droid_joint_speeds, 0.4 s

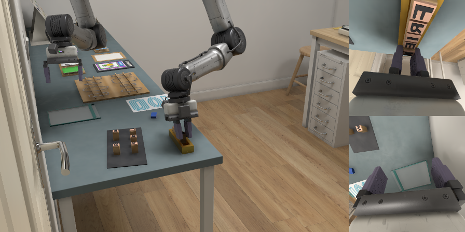R joints -18 -8 -8 134 -6 -98 162, 313 -158 191, 30 8 -95, 33 -94 2, 94. L joints -1 24 -27 101 3 -77 58, 400 253 49, 30 16 -94, -45 89 0, 19. Torso joints 543. Base. Camera 1545 415 650, -89 -15 -42, -15 99 -2

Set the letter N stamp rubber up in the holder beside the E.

[0.00, 0.00, 0.00, 0.00, 0.00, 0.00, 0.00, 0.00, 0.00, -0.01, -0.01, -0.03, -0.02, 0.03, 0.01, 0.66, 0.000, 0.000, 0.000, 0.000]
